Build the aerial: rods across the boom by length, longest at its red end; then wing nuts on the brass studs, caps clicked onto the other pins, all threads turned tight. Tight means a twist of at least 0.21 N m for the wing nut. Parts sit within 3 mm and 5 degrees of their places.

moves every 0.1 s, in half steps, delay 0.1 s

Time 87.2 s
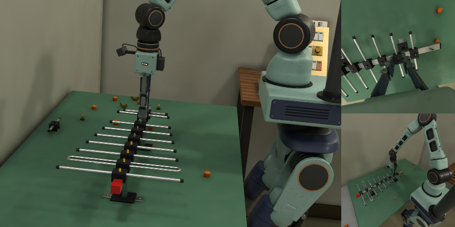C519 R488632630500600500507500600025e539495657

R500506500
hold
hold
R500504500500500500513
hold
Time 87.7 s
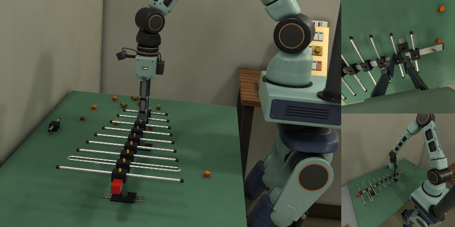C519 R488633630500600500507500600025e539495657

hold
hold
hold
hold
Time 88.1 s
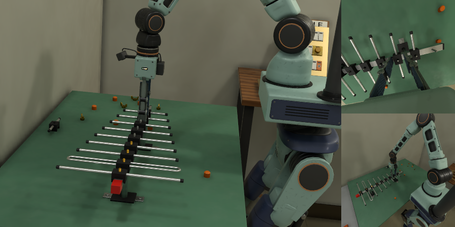C519 R488633630500600500507500600038e539496657

R496478501500502500504
R489458505500506500500
R461460517500524500500e506498511
R430476528498544500500
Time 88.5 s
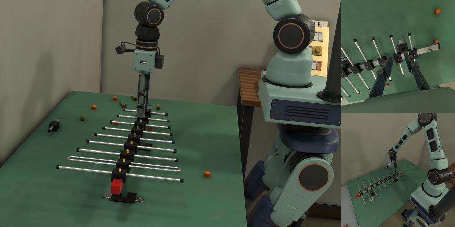C519 R484627632499600500515500599042e541494658

R404498539498560500500
R391512544498568500500
R387524545497570503500
R388528547497568505500
